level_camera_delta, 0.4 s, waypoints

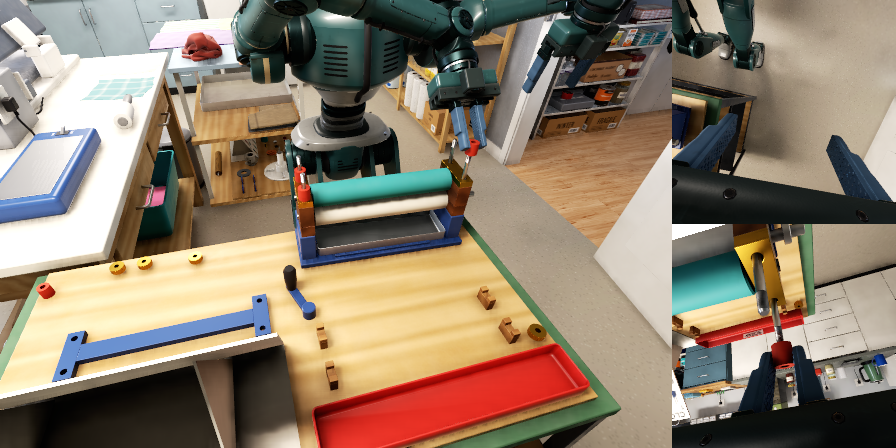R 236 307 566, 14 68 -72, 98 0 19, 20. L 441 271 748, -6 97 25, 97 0 25, 94. Base. Camera 548, 0 66 75, 100 1 0

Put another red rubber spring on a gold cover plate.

R500508500500500500491 L500500501500499500500 B500500500
